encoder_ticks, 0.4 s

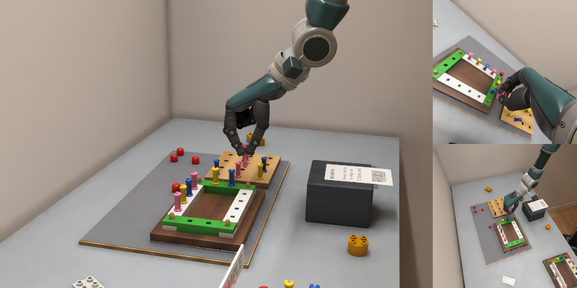R joints -7 138 -77 119 139 22 17, 196 -612 115, 1 -2 -100, 57 -82 2, 0, tips 15 39 124, 24 54 125, 6 53 125, -10 42 56, -22 41 51. Torso joints 669. Base. Camera 829 74 443, -60 -73 -33, -77 64 0
1969,3618,1169,3400,3635,2296,2241,0,15,39,124,24,54,125,6,53,125,-10,42,56,-22,41,51,669,0,0,2048

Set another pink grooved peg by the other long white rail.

1843,3624,1267,3451,3749,2378,2213,0,16,46,122,23,50,123,6,50,123,-10,42,56,-22,42,51,668,0,0,2048
